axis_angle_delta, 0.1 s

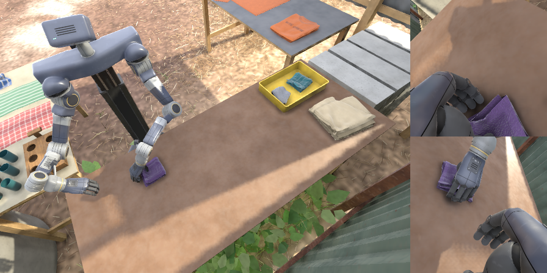R 483 -315 958, 0 0 -100, 33 94 0, 47, tips 15 16 124, 21 78 126, 3 78 126, -13 79 122, -28 80 110. L 466 -74 818, 0 12 -99, -1 99 12, 46, tips 15 -16 124, 21 -77 125, 4 -78 125, -13 -78 122, -27 -80 109. Base. Camera 1130 97 1959, -50 20 -84, 50 86 -9

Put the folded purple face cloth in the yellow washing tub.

right position: 0.0 0.0 0.0; gripper: 4.7; thumb: 0.0 0.0 0.0; index: 0.0 -0.1 0.0; middle: 0.0 0.0 0.0; little: 0.0 -0.1 0.0
left position: 0.0 0.0 -0.4; rotation: 0.95 0.30 0.05 0.1; gripper: 4.8; thumb: 0.1 0.1 0.0; index: 0.0 -0.1 0.0; middle: 0.0 0.0 0.0; ring: 0.0 0.1 0.0; little: 0.0 0.1 0.0
base: 0.0 0.0 0.0
